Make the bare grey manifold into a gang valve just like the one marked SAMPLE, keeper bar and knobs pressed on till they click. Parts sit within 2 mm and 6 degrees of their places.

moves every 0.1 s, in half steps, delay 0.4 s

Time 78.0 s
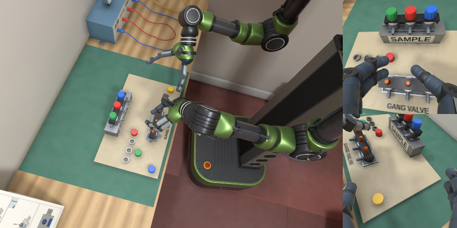C564 R517696390441562449424478561126t500420643i512579644m488579644e622667427 L506696342428569499518519597035t500527645i512475647m488475647e628666315

L463520491497460501500
L473516492499470502500
L485510494499482502500
L494506498499490502500
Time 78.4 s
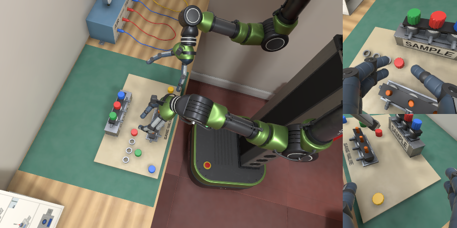C564 R517696390441562449424478561126t500420643i512579644m488579644e622667427 L499699339431569476489522597035t500527645i512475647m488475647e622667315

hold
hold
hold
hold
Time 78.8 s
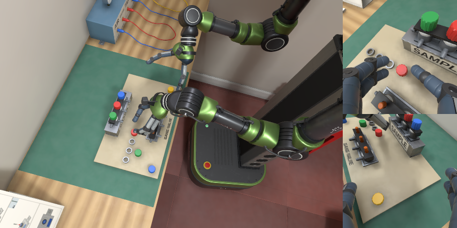C564 R517696390441562449424478561126t500420643i512579644m488579644e622667427 L494702338436568463471523593035t500527645i512475647m488475647e617667316

Rt500507503i500495503m500494503 L494516493
Rt500513503i500488503m500488503 L489534489
Ri500488502 L485548488
Rt500512501i500489501m500489501 L489550489
Rt500511500i500488500m500488500 L494542493
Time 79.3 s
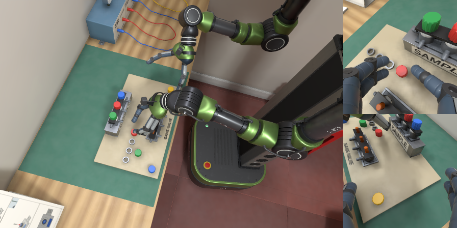C564 R517696390441562448424478561126t500420643i512579644m488579644e622667427 L493702338437567462469523592035t500527645i512475647m488475647e616667316

Rt500511500i500488500m500489500 L497532497
Rt500510500i500489500m500489500
Rt500510500i500489500m500489500
Rt500510500i500488500m500489500
